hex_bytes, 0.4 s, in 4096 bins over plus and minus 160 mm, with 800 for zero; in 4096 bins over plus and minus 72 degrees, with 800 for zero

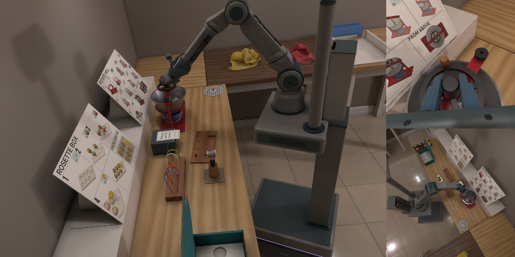R -244 748 1511, -51 61 61, 77 -1 64, 24. Base. Camera 995, -7 58 81, 99 13 0

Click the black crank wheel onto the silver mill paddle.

77E7FA86A800800800FFF800800800
